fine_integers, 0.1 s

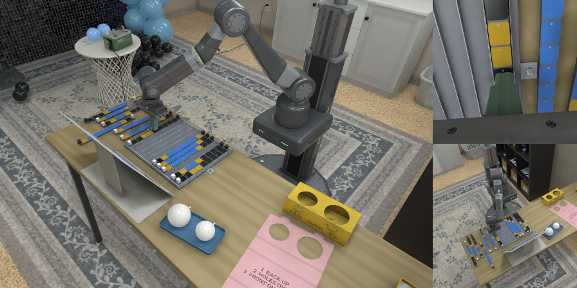R 563 -339 32, 0 0 -100, 0 -100 0, 0. Base. Camera 1175 572 841, -57 -52 -64, -69 72 2
56332,-33900,3239,31413,39,-17,0,0,0,0

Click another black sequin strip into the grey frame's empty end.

53527,-35024,5532,31416,31,0,3800,5,18,-2
